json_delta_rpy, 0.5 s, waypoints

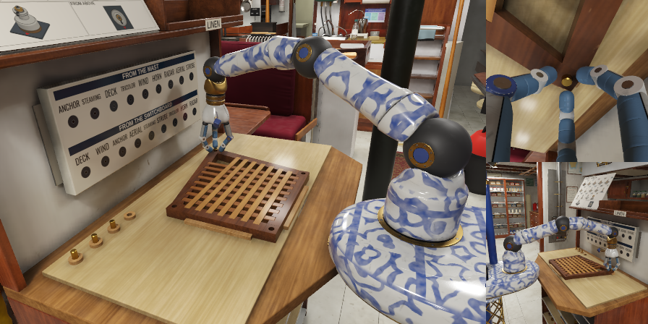R 659 -234 52, 6 0 -100, 100 1 6, 25, tips 0 -21 147, 17 10 147, -18 10 147. Base. Camera 155 677 487, 37 -82 -43, -92 -40 -2

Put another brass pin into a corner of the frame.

{"arm": {"position": {"x": 0.3, "y": 28.9, "z": 16.4}, "rotation": {"roll": -0.3, "pitch": 0.6, "yaw": 0.0}, "grip": 0.18, "thumb": {"thumb_x": 0.0, "thumb_y": 0.1, "thumb_z": 0.1}, "index": {"index_x": 0.1, "index_y": 0.1, "index_z": 0.1}, "middle": {"middle_x": -0.5, "middle_y": 0.0, "middle_z": 0.1}}}
